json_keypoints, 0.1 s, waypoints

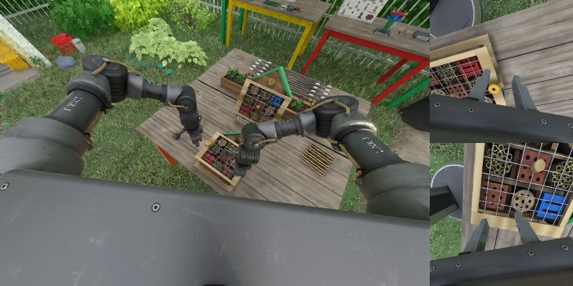R 358 -74 144, 3 7 -100, 99 -10 2, 48. L 475 157 179, -1 0 -100, 85 53 -1, 41. Base. Camera 115 8 848, 48 6 -88, 12 -99 0
{"right": {"points": [354.7, -82.5, 263.7, 324.4, -70.2, 143.4, 392.2, -77.2, 144.9]}, "left": {"points": [475.8, 156.8, 298.6, 500.7, 172.5, 178.4, 449.2, 140.7, 178.8]}, "base": [0.0, 0.0, 0.000]}

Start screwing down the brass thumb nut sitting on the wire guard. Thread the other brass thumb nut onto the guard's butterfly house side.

{"right": {"points": [333.4, -106.5, 256.3, 302.1, -96.8, 135.9, 370.1, -101.3, 137.2]}, "left": {"points": [488.2, 130.9, 289.2, 512.7, 148.4, 169.1, 463.6, 112.9, 169.2]}, "base": [0.3, 0.0, 0.000]}
